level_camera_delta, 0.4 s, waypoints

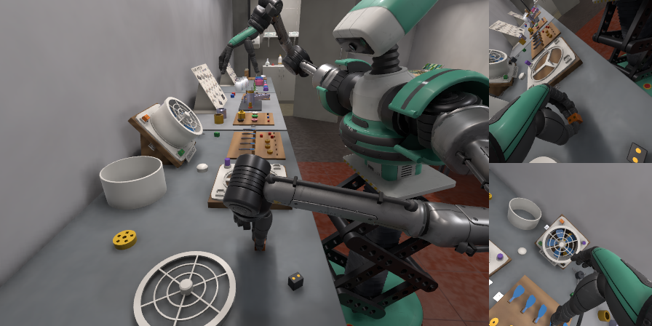R -17 80 909, 0 100 0, -99 0 -11, 96, tips 15 -12 123, 21 106 124, 4 106 125, -13 107 122, -28 104 102. L 26 362 385, 1 100 0, -8 0 -100, 10, tips 15 -35 123, 23 -60 125, 5 -60 124, -10 -40 63, -21 -39 57. Camera 1237, -1 43 90, 100 1 0

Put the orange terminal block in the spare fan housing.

R500500500 L500474500500500500490t502477491i498514495m500511494r500500495l500499496
